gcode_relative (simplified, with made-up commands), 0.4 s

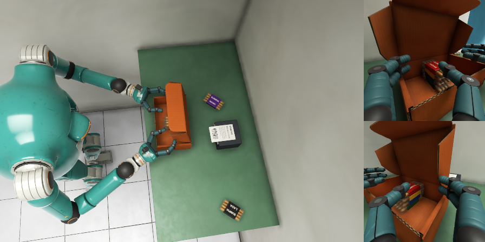R 508 -77 915, 86 50 7, 50 -86 7, 58, tips 0 -38 146, 12 37 147, -12 37 146. L 508 93 909, 84 -53 7, -53 -85 -6, 58, tips 0 38 146, 12 -36 146, -12 -37 147. Base. Camera 450 -438 2116, 10 33 -94, 99 -16 5

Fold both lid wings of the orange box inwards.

T1 G91 G1 X-0.4 Y0.5 Z-1.1 A0.0 B-0.4 C0.0 S56.9
T2 G91 G1 X-0.8 Y0.4 Z-1.5 A-0.1 B-0.4 C0.1 S58.3
T2 M100 (index) 0.0 -1.1 0.6
